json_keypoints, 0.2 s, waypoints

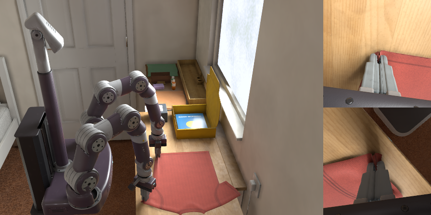R 298 -8 15, 0 0 -100, -85 53 0, 4. L 376 310 14, 1 0 -100, 100 0 1, 4. Base. Camera 297 -1165 1209, 6 86 -51, 100 -7 0
{"right": {"points": [298.7, -8.1, 134.7, 308.6, -14.0, 14.7, 288.3, -1.1, 14.7]}, "left": {"points": [375.8, 310.0, 134.3, 388.5, 310.1, 14.3, 364.4, 310.0, 14.2]}, "base": [0.0, 0.0, 0.000]}

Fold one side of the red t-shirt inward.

{"right": {"points": [300.1, -8.2, 134.9, 308.7, -13.2, 14.9, 291.8, -2.5, 14.9]}, "left": {"points": [376.4, 310.6, 133.3, 388.9, 310.0, 13.4, 365.3, 309.8, 13.2]}, "base": [-0.4, -1.0, -0.001]}
